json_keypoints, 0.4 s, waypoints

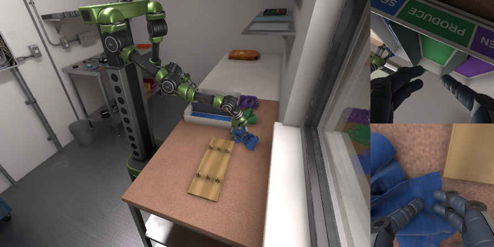R 782 -182 18, -2 -1 -100, -97 -25 2, 12, tips 0 -20 145, 12 10 147, -12 8 147. L 397 151 138, 80 -19 -57, -4 93 -36, 26, tips 0 22 146, 12 -21 146, -12 -21 147. Base. Camera 896 -1132 768, -36 74 -57, 92 39 -6
{"right": {"points": [783.7, -181.1, 137.6, 797.3, -177.9, 17.3, 766.0, -186.1, 17.9], "thumb": [0.0, -20.1, 145.2], "index": [11.5, 10.3, 146.9], "middle": [-11.5, 8.4, 147.2]}, "left": {"points": [300.8, 173.4, 207.2, 395.7, 172.4, 130.3, 397.5, 129.9, 146.6], "thumb": [0.0, 21.8, 145.8], "index": [11.5, -21.1, 146.5], "middle": [-11.5, -20.6, 146.5]}, "base": [0.0, 0.0, 0.000]}

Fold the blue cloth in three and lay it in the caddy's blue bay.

{"right": {"points": [783.7, -181.0, 132.2, 791.1, -179.3, 12.1, 771.8, -184.4, 12.4], "thumb": [0.0, 10.9, 129.4], "index": [11.5, -14.4, 133.8], "middle": [-11.5, -15.9, 133.8]}, "left": {"points": [302.0, 173.3, 206.9, 396.9, 172.2, 130.0, 398.7, 129.8, 146.2], "thumb": [0.0, 21.9, 145.7], "index": [11.5, -20.5, 146.4], "middle": [-11.5, -20.7, 146.5]}, "base": [0.1, 0.1, 0.000]}
